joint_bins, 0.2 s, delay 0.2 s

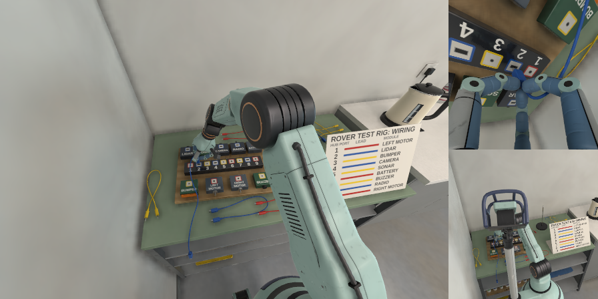R joints -12 43 81 29 47 -95, 578 224 946, 4 39 -92, 4 92 40, 5, tips 0 -14 136, 8 3 133, -9 3 133. Torso joints 302. Base. Camera 49 196 1554, 67 -12 -73, -18 -98 0

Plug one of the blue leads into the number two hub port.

128 128 128 128 128 128 0 128 128 128 128 128 128 128 128 128 128 128 128 128
